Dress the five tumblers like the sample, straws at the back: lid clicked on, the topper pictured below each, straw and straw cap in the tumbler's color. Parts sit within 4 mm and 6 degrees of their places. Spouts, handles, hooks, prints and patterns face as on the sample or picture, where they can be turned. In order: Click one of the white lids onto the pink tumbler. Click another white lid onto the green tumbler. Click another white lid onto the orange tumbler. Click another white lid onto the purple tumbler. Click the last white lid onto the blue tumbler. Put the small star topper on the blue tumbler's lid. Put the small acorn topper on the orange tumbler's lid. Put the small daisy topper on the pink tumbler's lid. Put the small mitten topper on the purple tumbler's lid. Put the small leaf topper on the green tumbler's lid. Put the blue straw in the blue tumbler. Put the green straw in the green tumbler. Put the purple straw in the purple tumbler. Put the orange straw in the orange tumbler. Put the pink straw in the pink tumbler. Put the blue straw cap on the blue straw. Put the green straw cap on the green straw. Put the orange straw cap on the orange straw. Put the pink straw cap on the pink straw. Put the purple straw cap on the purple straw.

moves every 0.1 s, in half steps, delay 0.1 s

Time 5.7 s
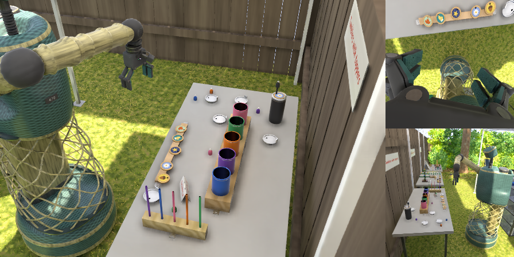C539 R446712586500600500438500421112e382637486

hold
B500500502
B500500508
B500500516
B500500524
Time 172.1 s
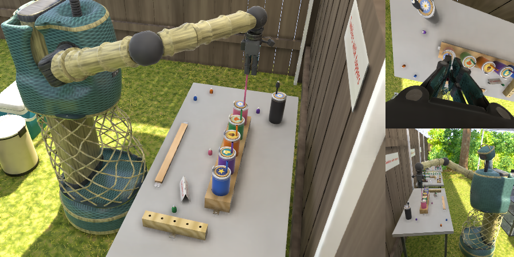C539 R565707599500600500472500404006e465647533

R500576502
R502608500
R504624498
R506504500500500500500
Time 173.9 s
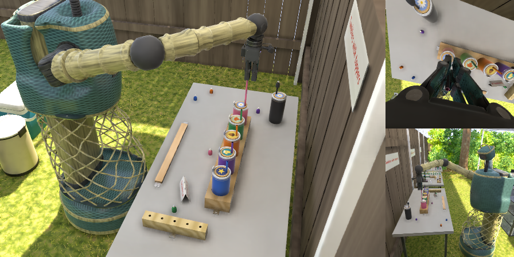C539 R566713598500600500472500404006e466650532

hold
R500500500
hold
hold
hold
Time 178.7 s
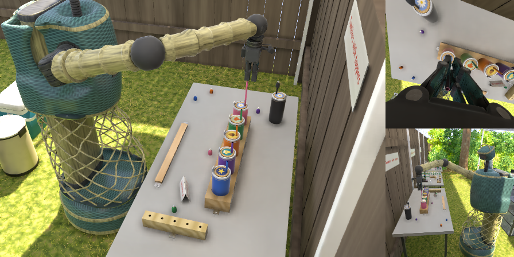C539 R566714598499600500472500404006e466650532

R500508500
R500508500
R500508500
R500506500
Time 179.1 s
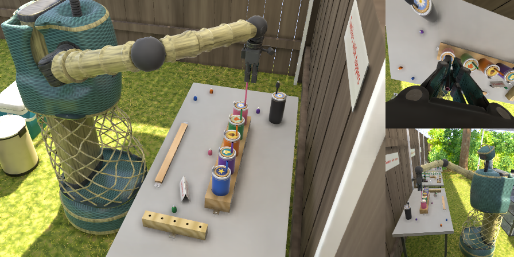C539 R566715598499600500472500404006e467651532

hold
R500500502
hold
hold
R500510500
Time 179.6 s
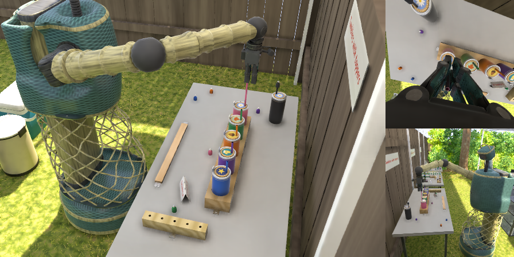C539 R566716598499600500472500404006e467651531

R500522500
R500540500
R500554500
R500566502
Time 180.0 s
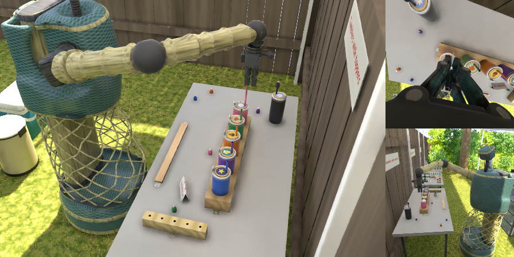C539 R566721598500600500472500404006e467653531

R500572502
R500572500
R500568500
R500556500
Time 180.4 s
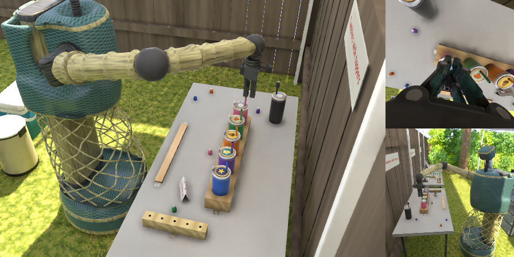C539 R566737598499600500472500404006e470661530

R500544500
R498526502
R500512502
hold
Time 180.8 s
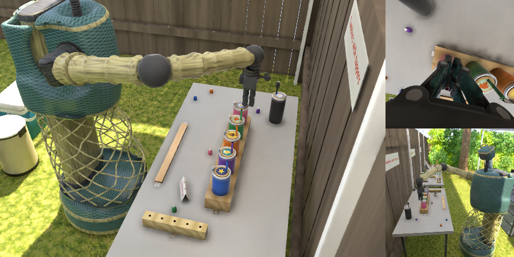C539 R566747598499600500472500404006e471665529

hold
hold
R500502500
R500506500
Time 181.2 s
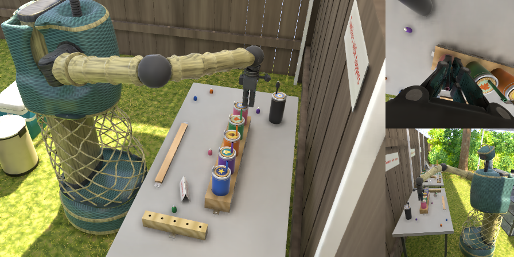C539 R566747598499600500472500404006e471666529

R500508500
R498506500
hold
R500500500
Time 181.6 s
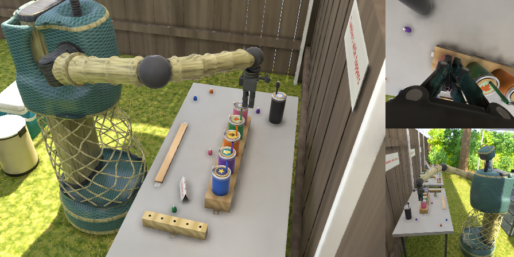C539 R566748598499600500472500404006e471666529

hold
hold
R500500500500500500516
hold
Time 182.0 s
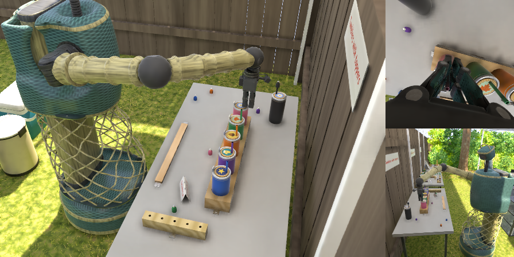C539 R566748598499600500472500404007e471666529

hold
R500502502
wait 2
R500492500
R500476500
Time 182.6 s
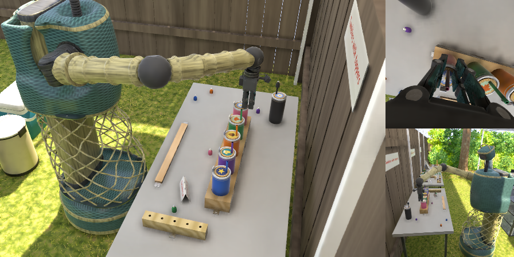C539 R566748598499600500472500404022e471666529

R498452502
R496434504
R492420512
R481416523500500500513
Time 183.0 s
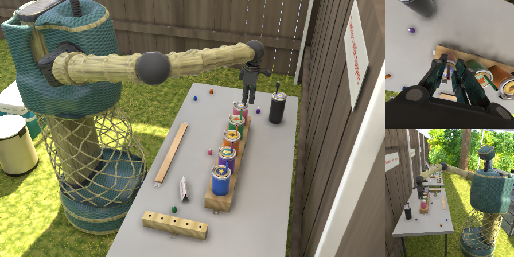C539 R566739598500600500472500404022e470662529

R467424541
R452442558
R437466576e491460516
R429484590e493462520
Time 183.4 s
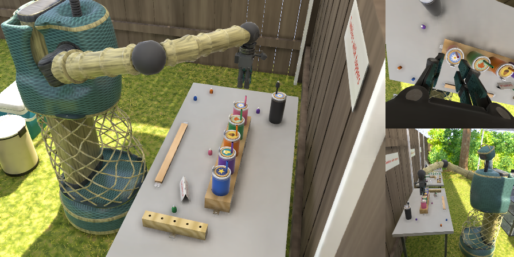C539 R559723607500600500472500404035e467652531

R425498594500500500500
R425510592
R427528588
R431546584
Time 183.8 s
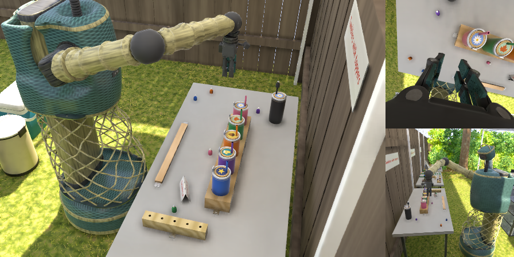C539 R543722626501600500472500404035e467645536

R435562578
R442576572
R446586566
R448592564
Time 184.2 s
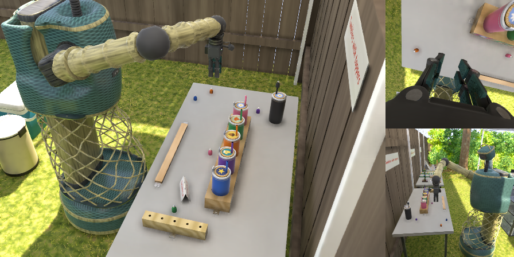C539 R529734644500600500472500404035e471647543

R448594562
R450596560
R454594554
R460590547
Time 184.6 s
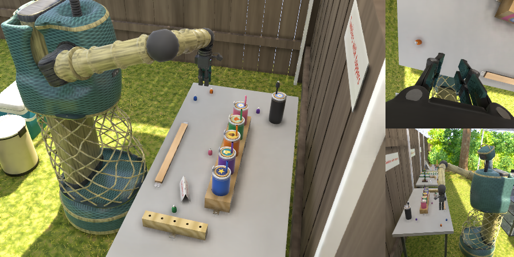C539 R517755658500600500472500404035e478654553

R469578537e523530541
R477562527
R485542518
R494526506
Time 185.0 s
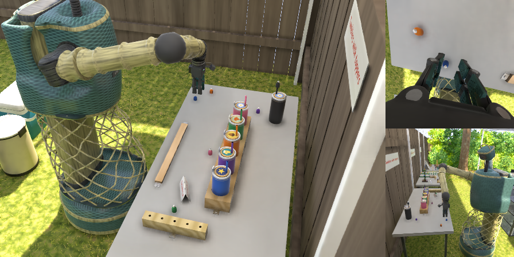C539 R510773666500600500472500404035e484661563

R498512502
hold
R500498500
hold
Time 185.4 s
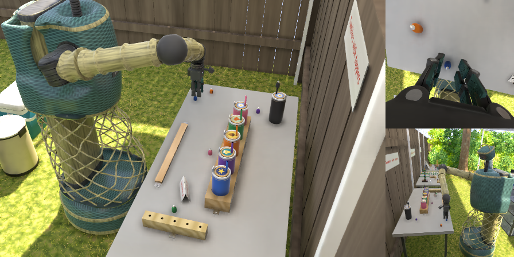C539 R509777667500600500472500404035e485663564

hold
hold
R500506502
R502514502
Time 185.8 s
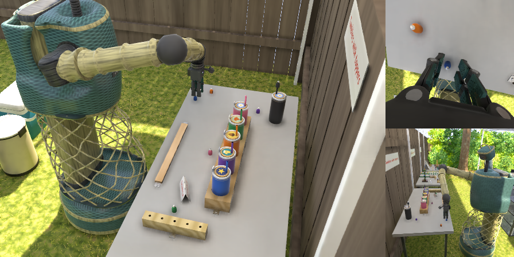C539 R509776667500600500472500404035e484663564

R502524502
R502530500
R500532500
R500532500
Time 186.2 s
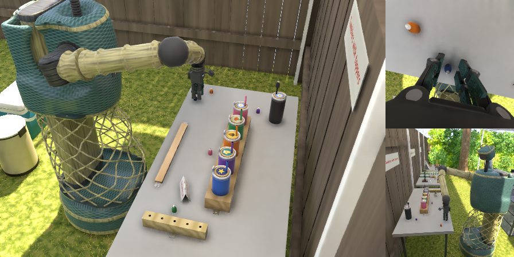C539 R510782668500600500472500404035e486666565

R500524500
R500514500
R500506500
hold
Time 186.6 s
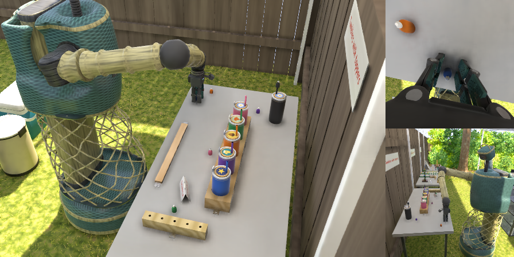C539 R510787668500600500472500404035e487669566

R500500500500500500476
hold
hold
hold
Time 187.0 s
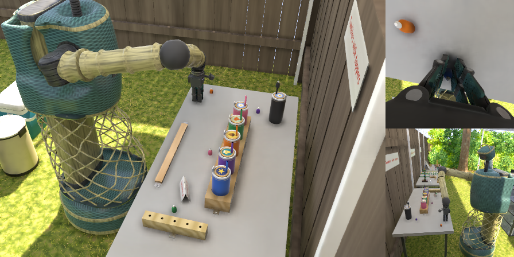C539 R510787668500600500472500404018e487670566

hold
R500500500500500500492
hold
hold
R500490500
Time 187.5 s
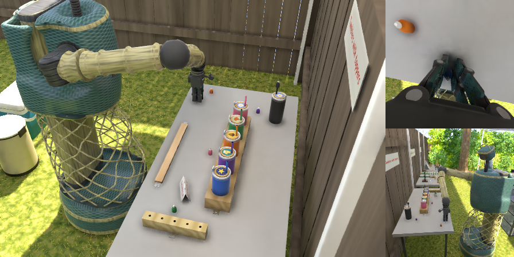C539 R510787668500600500472500404017e487670566

R500480498
R500466488
R503454474
R510446452
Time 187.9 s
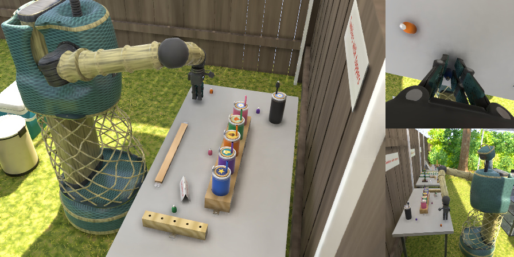C539 R510781666500600500472500404017e486667564

R512444430
R515446408
R516450394
R518452389
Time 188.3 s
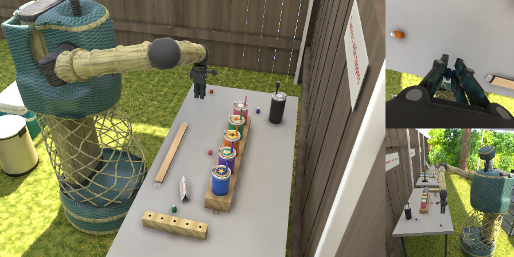C539 R513770649500600501472501404017e479660549

R520452387
R520452387
R520452387
R520452387
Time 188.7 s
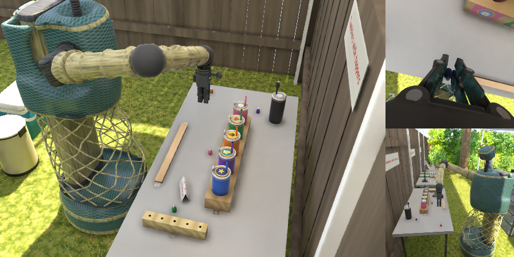C539 R517759624500600501472501404017e466655528

R520452387
R520452387
R518452387
R520454387
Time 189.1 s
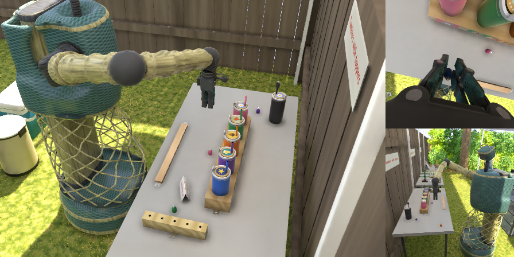C539 R521748598500600501472501404017e452652511

R520456387
R520458387
R520458385
R520462383
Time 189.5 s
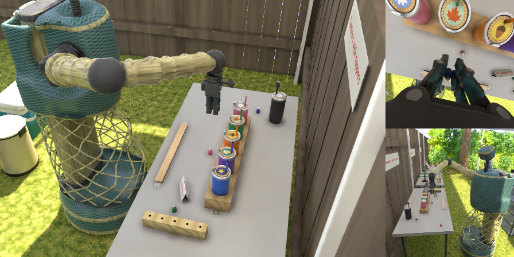C539 R526739573500600501472501404017e438652498

R520466383
R520470385
R522474383
R522480383
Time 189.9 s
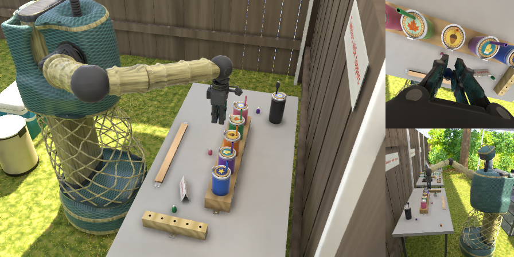C539 R530732546500600501472501404017e427653490

R520486379
R520492379
R522494379
R522498383
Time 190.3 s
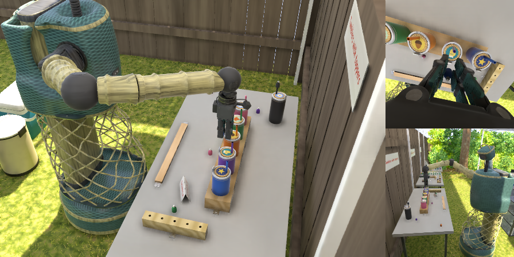C539 R534729519500600501472501404017e421657485

R520500391
R517504409
R514506428498500498500
R510510454
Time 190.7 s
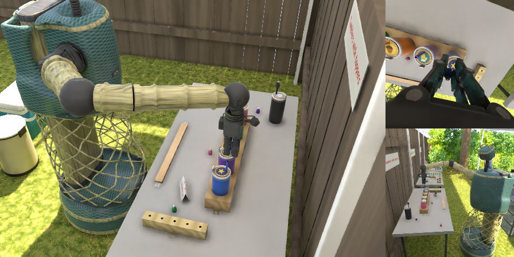C539 R538729496500600501472501404017e419660483

R505510478
R502506494
R502502500
hold
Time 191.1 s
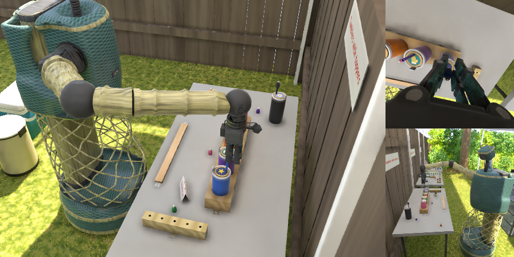C539 R539731491500600500472500404017e419662482

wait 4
R498500504
R494502506
R492504506
R492504506
